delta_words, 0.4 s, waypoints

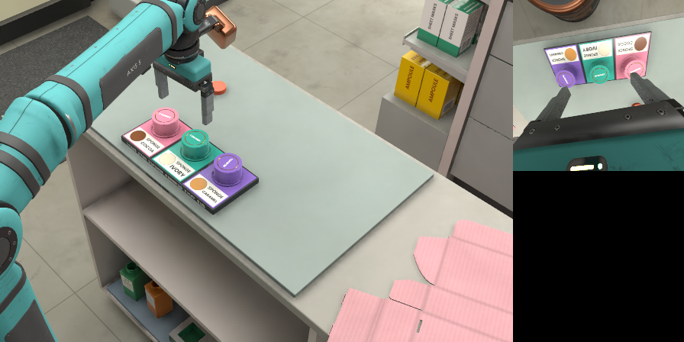R -123 844 1003, 0 100 0, -77 0 64, 110. Base. Camera 1014, 2 72 70, 100 -2 0

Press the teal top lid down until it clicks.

R left 4 up 11 near 4 tipaway 0 open 1 B500500500
